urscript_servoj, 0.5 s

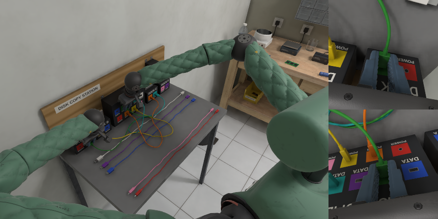R joints 106 13 -113 90 -92 59 -122, 858 139 104, 33 13 -94, -36 93 0, 16. L joints 110 58 -123 114 -110 67 -99, 770 366 45, 34 13 -93, -36 93 0, 16. Torso joints 587. Camera -11 442 875, 64 -40 -65, -50 -86 3
servoj([1.8537, 0.2276, -1.9646, 1.5658, -1.6049, 1.0372, -2.1360]) # right
rq_move(219) # right
servoj([1.9178, 1.0196, -2.1430, 1.9916, -1.9120, 1.1665, -1.7252]) # left
rq_move(219) # left
set_torso([0.587])

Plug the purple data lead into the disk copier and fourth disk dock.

servoj([1.8550, 0.2290, -1.9645, 1.5695, -1.6038, 1.0392, -2.1348]) # right
rq_move(184) # right
servoj([1.9192, 1.0214, -2.1419, 1.9958, -1.9099, 1.1690, -1.7241]) # left
rq_move(184) # left
